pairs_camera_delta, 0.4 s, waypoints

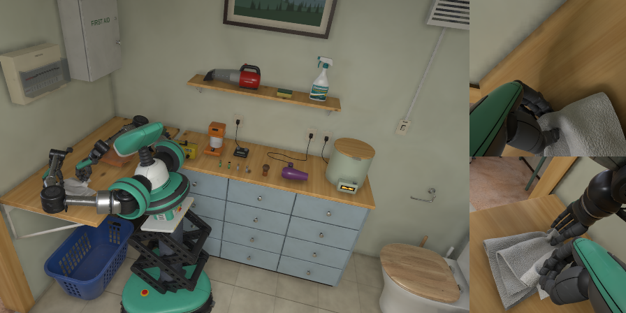R -808 123 1697, -10 85 52, -98 0 -19, 0, tips 17 45 122, 21 58 125, 5 56 124, -13 53 122, -28 55 109. L -961 157 1717, 17 87 46, 96 -4 -28, 17, tips 14 -30 125, 21 -62 126, 4 -62 126, -12 -62 122, -28 -63 109. Base. Camera 2011, 10 -85 -52

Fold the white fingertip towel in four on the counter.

R: thumb thumb_x=+1 thumb_y=+12 thumb_z=-5 index index_x=-1 index_y=-12 index_z=-5 middle middle_x=+0 middle_y=-3 middle_z=-1 ring ring_x=+0 ring_y=+0 ring_z=+0 little little_x=+0 little_y=+0 little_z=+0 | L: position x=-4 y=-15 z=-7 rotation rx=+0.4 ry=-0.8 rz=+1.5 grip=+14 thumb thumb_x=+2 thumb_y=+9 thumb_z=-2 index index_x=+0 index_y=-8 index_z=-1 middle middle_x=+0 middle_y=-9 middle_z=-1 ring ring_x=+0 ring_y=-9 ring_z=+0 little little_x=+0 little_y=-10 little_z=+0
